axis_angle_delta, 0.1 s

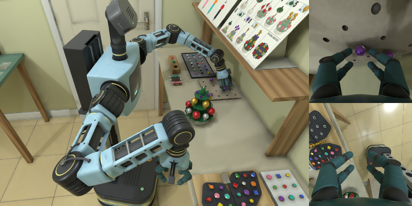R 337 -421 1005, 0 0 -100, -100 2 0, 32, tips 19 -24 131, 19 24 131, -19 23 131, -19 -24 131. L 614 352 822, 45 -11 -88, 24 97 0, 36, tips 18 26 131, 19 -26 131, -19 -26 131, -19 26 131. Base. Camera 340 -765 1601, -13 74 -65, 99 17 0

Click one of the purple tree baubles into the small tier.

right position: 0.0 0.0 0.0; gripper: 3.1; thumb: 0.0 0.1 0.0; index: 0.0 0.0 0.0; middle: 0.0 0.0 0.0; ring: 0.0 0.0 0.0
left position: 0.0 0.0 0.0; gripper: 2.3; thumb: 0.0 -1.2 0.0; index: 0.0 1.2 0.0; middle: 0.0 1.1 0.0; ring: 0.0 -1.2 0.0
base: 0.0 0.0 0.0
